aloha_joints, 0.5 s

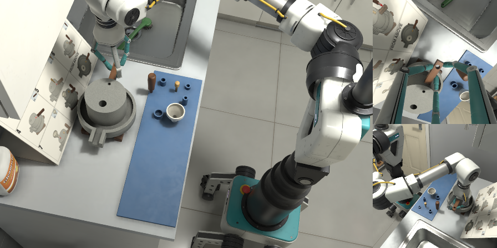R joints 97 30 -82 91 93 -100 -122, 648 -112 921, -5 0 -100, -100 -7 5, 32, tips 0 -11 201, 23 17 200, -22 17 200. Torso joints 267. Base. Camera 369 587 1932, 2 -49 -87, -97 -23 11
[1.693, 0.526, -1.426, 1.593, 1.619, -1.749, -2.136, 0.18, 0.000, -0.011, 0.201, 0.023, 0.017, 0.200, -0.022, 0.017, 0.200, 0.267, 0.000, 0.000, 0.000]

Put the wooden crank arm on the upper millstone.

[1.693, 0.519, -1.424, 1.592, 1.619, -1.750, -2.131, 0.20, 0.000, -0.012, 0.201, 0.024, 0.018, 0.200, -0.024, 0.018, 0.199, 0.267, 0.000, 0.000, 0.000]
